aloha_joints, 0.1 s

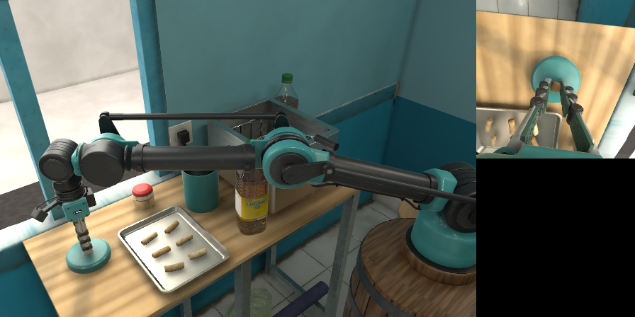R joints -53 74 89 0 90 150, 773 695 47, 0 0 -100, 99 -13 0, 19. Camera -50 856 780, 66 -52 -54, -63 -78 0
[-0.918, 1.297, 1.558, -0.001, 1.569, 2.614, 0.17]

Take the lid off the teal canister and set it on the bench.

[-0.917, 1.299, 1.557, -0.001, 1.569, 2.614, 0.43]
